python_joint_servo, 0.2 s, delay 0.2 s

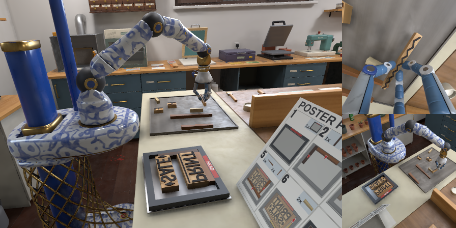R joints -13 48 18 74 -16 60 39, 581 228 69, 1 0 -100, 100 -9 1, 15, tips 0 -17 147, 13 8 146, -12 8 146. Torso joints 573. Base. Camera 298 -879 452, 8 92 -39, 99 -11 -4
arm.servo_j([-0.226, 0.842, 0.322, 1.294, -0.287, 1.042, 0.677])
arm.gripper.move(0.015)
arm.move_thumb(0.000, -0.017, 0.147)
arm.move_index(0.013, 0.008, 0.146)
arm.move_middle(-0.012, 0.008, 0.146)
torso.move(0.573)
base.move(0.000, 0.000, 0.000)

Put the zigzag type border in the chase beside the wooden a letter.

arm.servo_j([-0.090, 0.598, 0.234, 1.709, -0.183, 0.856, 1.040])
arm.gripper.move(0.001)
arm.move_thumb(0.000, -0.012, 0.145)
arm.move_index(0.012, 0.005, 0.145)
arm.move_middle(-0.011, 0.004, 0.145)
